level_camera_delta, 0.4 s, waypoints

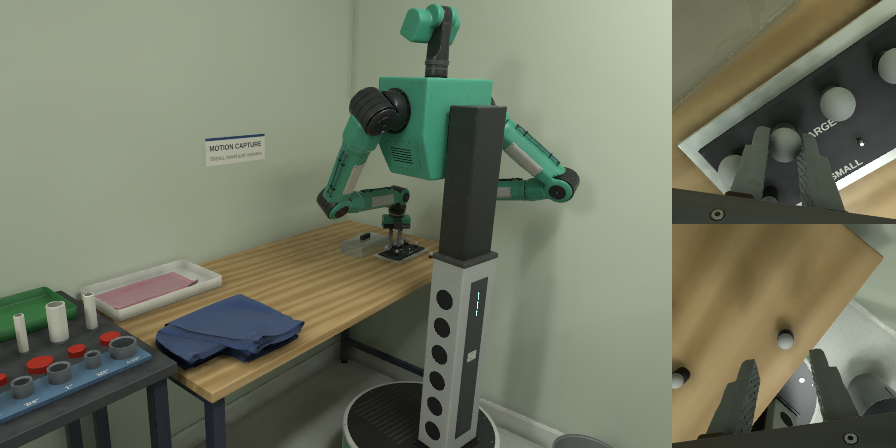R 527 627 2018, -1 99 11, 100 0 10, 40. L 260 653 2016, 0 100 7, 100 0 9, 23. Base. Camera 702, 1 27 96, 100 -3 0

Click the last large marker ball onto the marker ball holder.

R500500500 L500507500500500500490 B500500500
